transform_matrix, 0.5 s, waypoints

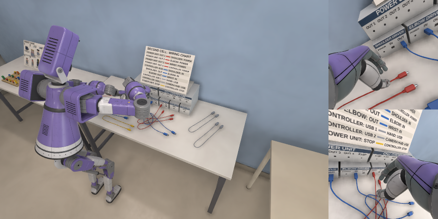R 469 -305 192, 8 6 -100, 78 -62 2, 25, tips 15 26 125, 24 67 125, 7 67 125, -10 40 66. L 482 -80 59, 3 -11 -99, -100 -7 -2, 23, tips 15 -28 124, 24 -66 125, 7 -66 125, -10 -40 66. Base. Camera -440 -948 1113, 64 34 -69, 44 -90 -3
right matrix: 0.615 0.784 0.076 0.469 0.783 -0.620 0.057 -0.305 0.092 0.025 -0.995 0.192; gripper: 0.025; thumb: 0.015 0.026 0.125; index: 0.024 0.067 0.125; middle: 0.007 0.067 0.125; ring: -0.010 0.040 0.066
left matrix: 0.067 -0.997 0.025 0.482 -0.992 -0.069 -0.110 -0.080 0.111 -0.018 -0.994 0.059; gripper: 0.023; thumb: 0.015 -0.028 0.124; index: 0.024 -0.066 0.125; middle: 0.007 -0.066 0.125; ring: -0.010 -0.040 0.066
base: 0.000 0.000 0.000

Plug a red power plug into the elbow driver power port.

right matrix: 0.616 0.784 0.077 0.469 0.783 -0.620 0.058 -0.305 0.093 0.025 -0.995 0.192; gripper: 0.026; thumb: 0.015 0.027 0.125; middle: 0.007 0.066 0.125
left matrix: 0.067 -0.997 0.025 0.485 -0.992 -0.069 -0.109 -0.108 0.110 -0.018 -0.994 0.039
